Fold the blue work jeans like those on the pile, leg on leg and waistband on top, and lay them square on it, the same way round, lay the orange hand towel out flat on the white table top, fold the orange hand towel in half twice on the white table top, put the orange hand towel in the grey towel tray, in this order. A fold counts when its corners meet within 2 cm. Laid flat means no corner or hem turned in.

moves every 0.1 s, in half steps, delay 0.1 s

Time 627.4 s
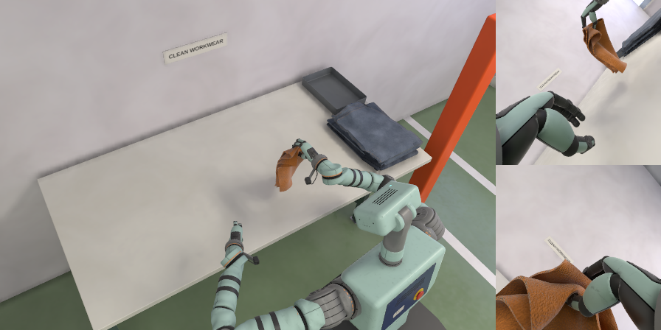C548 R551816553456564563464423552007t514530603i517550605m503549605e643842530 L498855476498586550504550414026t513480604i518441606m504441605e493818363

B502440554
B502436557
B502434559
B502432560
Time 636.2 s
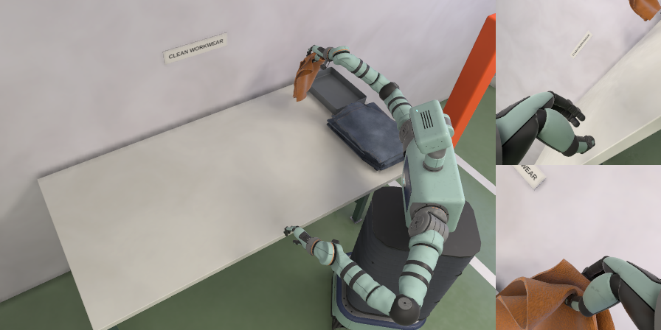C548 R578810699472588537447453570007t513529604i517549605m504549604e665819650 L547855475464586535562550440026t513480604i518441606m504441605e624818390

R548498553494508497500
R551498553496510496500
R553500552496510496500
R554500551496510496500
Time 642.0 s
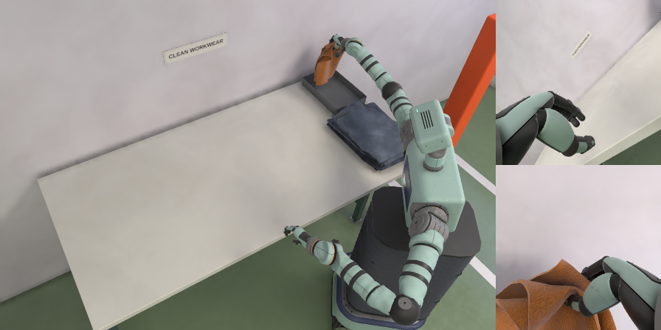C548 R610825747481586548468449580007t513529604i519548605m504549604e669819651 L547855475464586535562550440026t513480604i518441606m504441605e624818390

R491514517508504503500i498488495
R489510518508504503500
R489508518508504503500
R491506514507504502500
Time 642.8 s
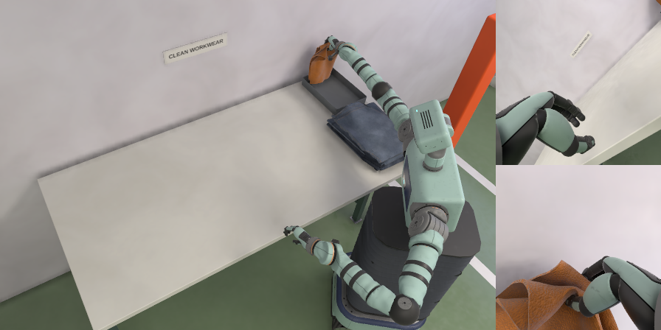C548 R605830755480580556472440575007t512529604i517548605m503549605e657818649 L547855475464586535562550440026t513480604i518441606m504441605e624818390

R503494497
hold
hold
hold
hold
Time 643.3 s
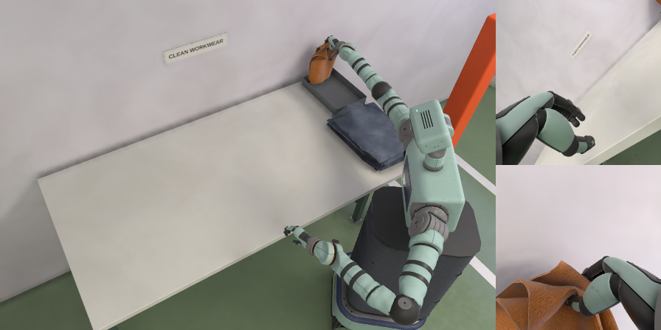C548 R605830755480580556472440575007t512529604i517548605m503549605e656818649 L547855475464586535562550440026t513480604i518441606m504441605e624818390

R504498496
R506502495
R506506492499500501500
R506506489497498500500
R508508488
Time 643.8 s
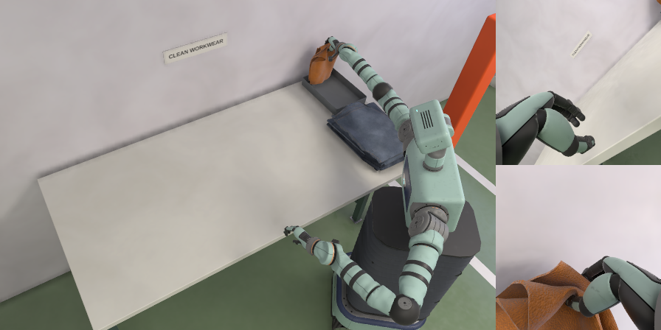C548 R606832754480580556473440576007t512529604i517548605m503549605e658819649 L547855475464586535562550440026t513480604i518441606m504441605e624818390

R511508485497498500500
R511508482496496498500
R511506482496496498500
R512506481496498498500
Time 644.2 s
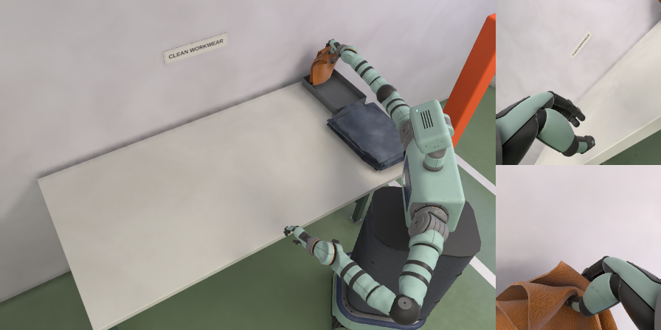C548 R608834752479582554470442576007t512529604i517548605m503549605e664823650 L547855475464586535562550440026t513480604i518441606m504441605e624818390

R512506481496498498500
R512506481497496500500
R512506481497496500500
R511506482
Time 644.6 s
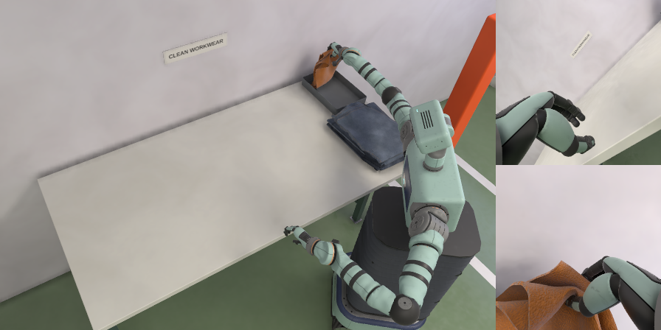C548 R610837748479583551468445577007t512529604i517548605m503549605e671826650 L547855475464586535562550440026t513480604i518441606m504441605e624818390

R512506484497498500500
R512508484496496498500
R509510483
R509510483499496499500
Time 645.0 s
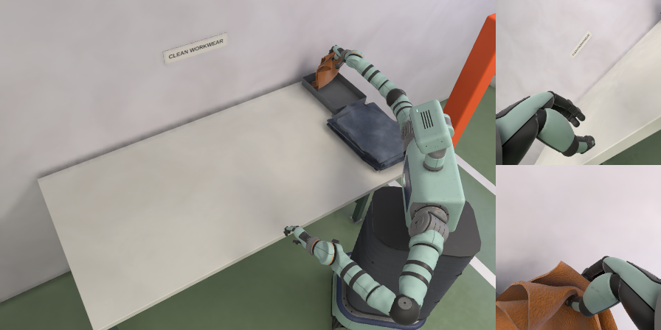C548 R612839745479585549466447577007t512529604i517548605m503549605e676828650 L547855475464586535562550440026t513480604i518441606m504441605e624818390

R511510485
R511508485497498500500
R509506486497498500500
R506504492
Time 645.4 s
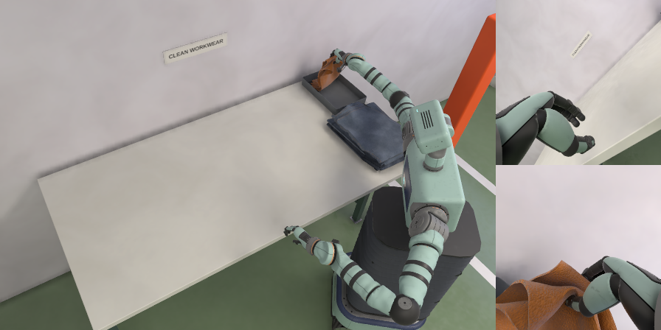C548 R614842742478585547464448577007t512528604i517548605m503549605e681830649 L547855475464586535562550440026t513480604i518441606m504441605e624818390

R505502493500498500500
hold
hold
hold
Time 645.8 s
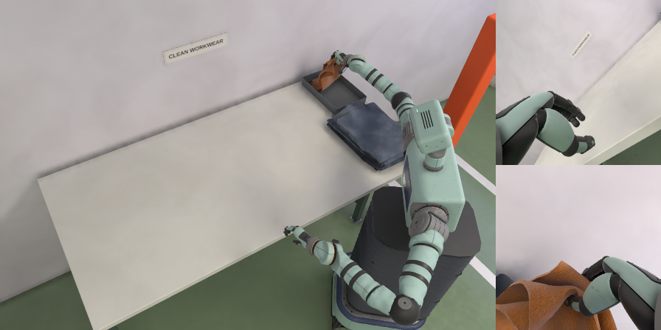C548 R615844740478586547463448577007t512528604i517548605m503548605e683831648 L547855475464586535562550440026t513480604i518441606m504441605e624818390

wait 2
R504498496
R506502492499500499500
R508504488e513498499
R509506486497498500500e516502497
R512510484e517508495
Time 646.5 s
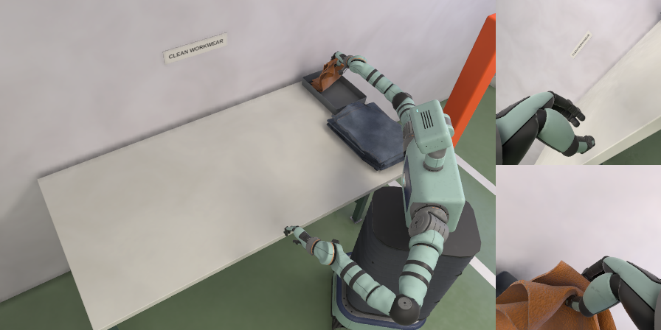C548 R615845739478586546462449577007t512528604i517548605m503548605e684832648 L547855475464586535562550440026t513480604i518441606m504441605e624818390

R512514481497498500500
R512516481496498498500
R512514481
R512514481499498499500
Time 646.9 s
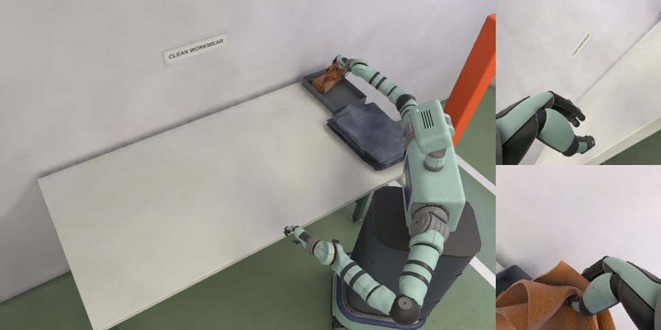C548 R618849736478587544461451578007t512528604i517548605m503548605e689834647 L547855475464586535562550440026t513480604i518441606m504441605e624818390

R512514481496498498500
R512514481496498498500t502519493
R514514482
R514514482496498498500
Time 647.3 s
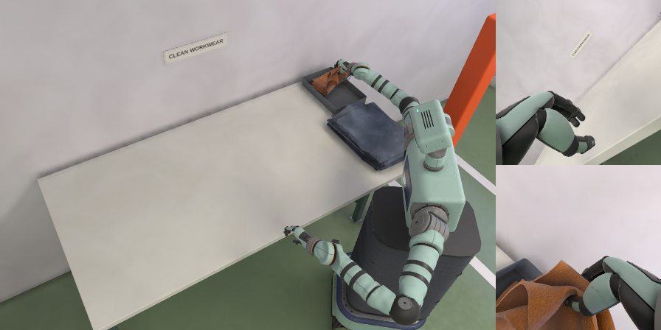C548 R620853732478588542459453578007t512528604i517548605m503548605e693836645 L547855475464586535562550440026t513480604i518441606m504441605e624818390

R511516482496496498500
R511516482496496498500m501494498
R512514481496498498500
R512514481497498497500
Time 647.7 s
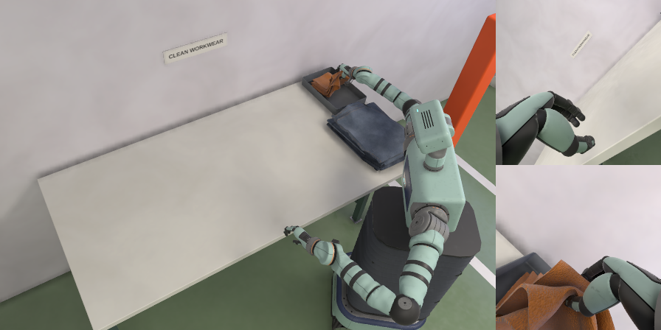C548 R622857728479590539457456579007t512528604i517548605m503548605e697838644 L547855475464586535562550440026t513480604i518441606m504441605e624818390

R512516484496498498500
R511514485
R509510486499498499500t502520493
R506506489497498497500
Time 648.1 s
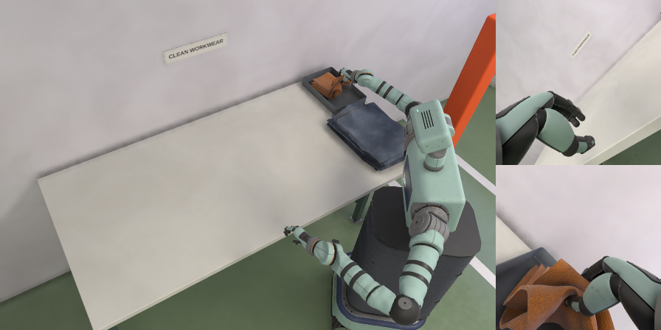C548 R625861724479591537456458579007t512528604i517548605m504548605e700840642 L547855475464586535562550440026t513480604i518441606m504441605e624818390

R505504493
Ri500487495
R503498497m500494497
hold
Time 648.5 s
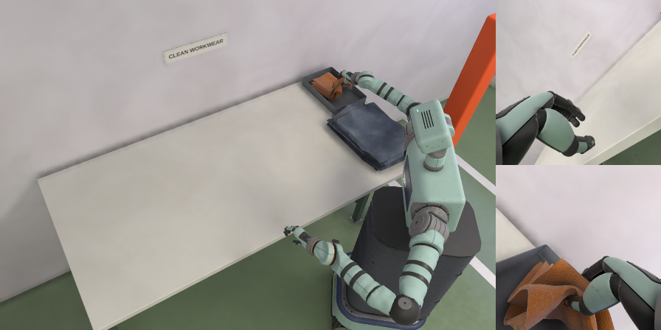C548 R625863723480591535454460579007t513528605i517548605m504548605e701840641 L547855475464586535562550440026t513480604i518441606m504441605e624818390

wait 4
R502496496
hold
R502496493500498500500
R502496490
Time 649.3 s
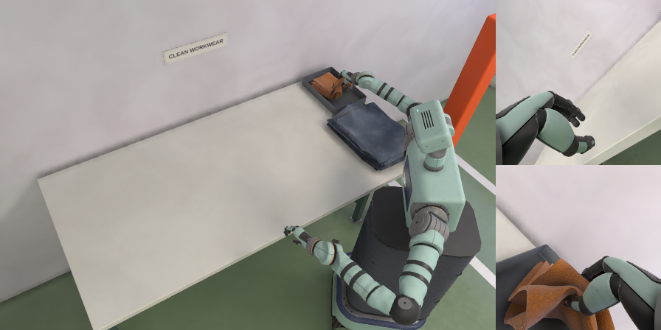C548 R626863722480591535454460579007t513528605i517548605m504548605e701841641 L547855475464586535562550440026t513480604i518441606m504441605e624818390

R503496489497498500500
R503496489497496500500
R502496487
R504498486499498499500
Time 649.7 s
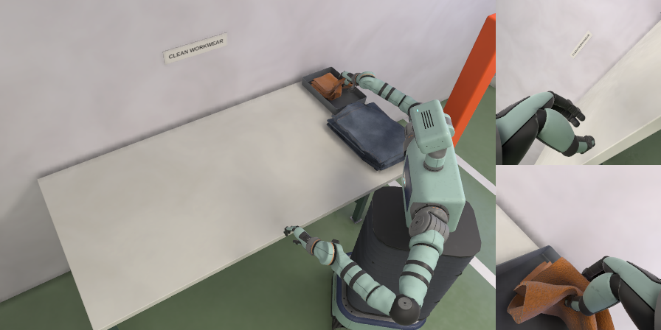C548 R626863720480592534452461579007t513528605i517548605m504548605e703840641 L547855475464586535562550440026t513480604i518441606m504441605e624818390

R504498486499496499500
R503496489
R503496489499498501500
R505496487497496500500
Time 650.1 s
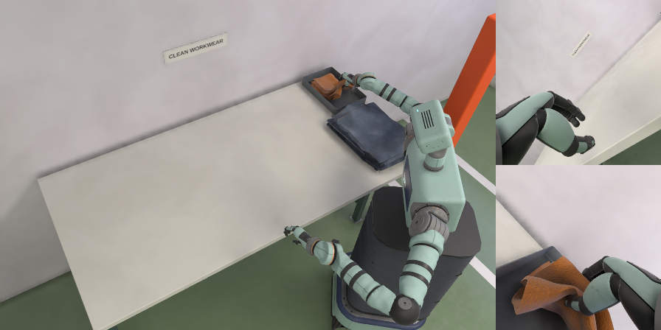C548 R626864718480592533451461578007t513528605i517548605m504548605e705840640 L547855475464586535562550440026t513480604i518441606m504441605e624818390

R503496489
R502496490500498500500
R503498492500498500500
R502496493
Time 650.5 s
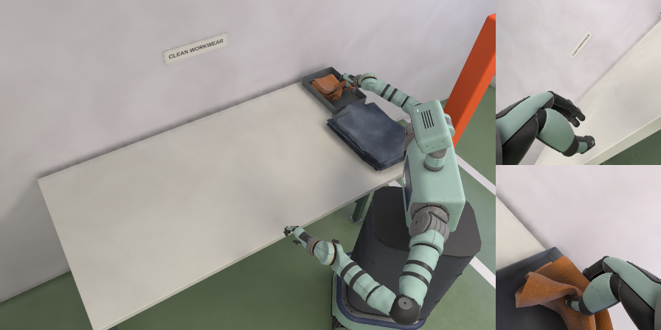C548 R627864716479593532449462577007t513528605i517547605m504547605e706840640 L547855475464586535562550440026t513480604i518441606m504441605e624818390

R502496496
hold
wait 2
R503498497499500499500
R504502496497500497500
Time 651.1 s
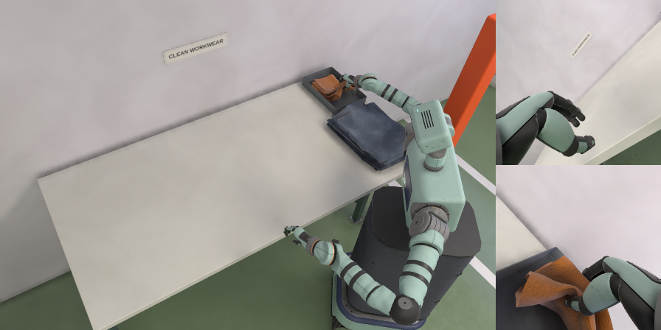C548 R627864715479593531449463577007t513528605i517547605m504547605e707840639 L547855475464586535562550440026t513480604i518441606m504441605e624818390

R504504496494500497500
R505506493494500497500
R506510492493502495500
R507512493492502494500
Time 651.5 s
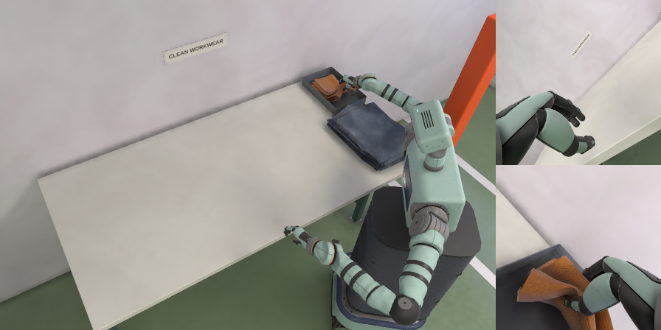C548 R627866714482594528448467579007t513528605i517547605m504547605e707839640 L547855475464586535562550440026t513480604i518441606m504441605e624818390

R507512493492500494500
R506512492490500495500
R506512492490502495500
R506510495492502494500t502521492
